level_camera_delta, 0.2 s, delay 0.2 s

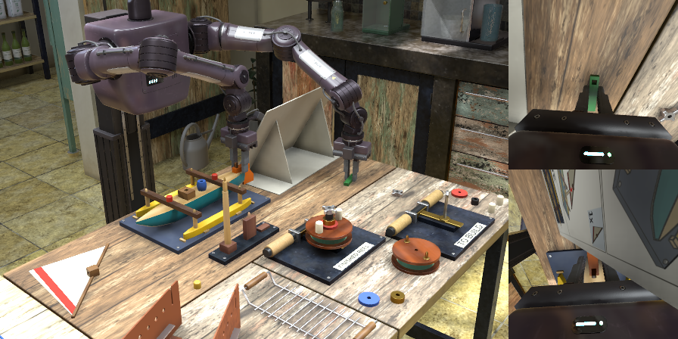R -66 794 1751, 0 100 -1, 76 0 -66, 31. L 287 863 1806, 0 100 0, 89 0 -46, 14. Base. Camera 1677, -1 42 91, 100 3 0

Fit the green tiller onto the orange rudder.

R499483499500500500507 L497483498500500500486
